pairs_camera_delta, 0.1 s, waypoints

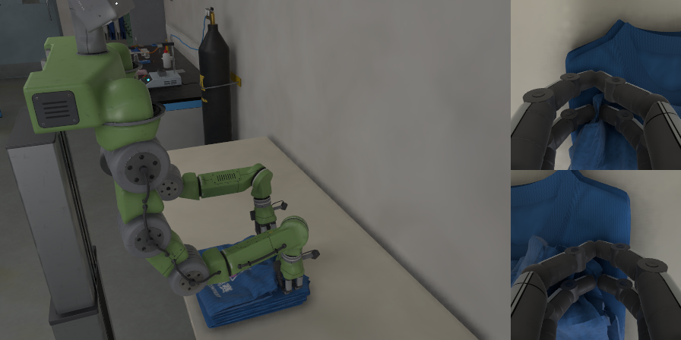R 102 358 1290, -1 75 66, 34 63 -70, 0, tips 18 -5 147, 18 4 147, -18 8 145, -18 -8 145. L 45 261 1481, 13 94 32, 34 26 -91, 0, tips 18 4 147, 18 -5 148, -18 -7 145, -18 10 145. Base. Camera 982, 0 -89 -46

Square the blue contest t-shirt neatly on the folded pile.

R: position x=+0 y=+0 z=+0 thumb thumb_x=+0 thumb_y=+31 thumb_z=-21 index index_x=+0 index_y=-43 index_z=-36 middle middle_x=+0 middle_y=-37 middle_z=-26 ring ring_x=+0 ring_y=+38 ring_z=-28 | L: position x=+0 y=+1 z=+1 rotation rx=+0.1 ry=+0.0 rz=+0.0 thumb thumb_x=+0 thumb_y=-31 thumb_z=-21 index index_x=+0 index_y=+44 index_z=-35 middle middle_x=+0 middle_y=+36 middle_z=-27 ring ring_x=+0 ring_y=-38 ring_z=-27 | base forward=-1 left=+0 turn_left=+0.0
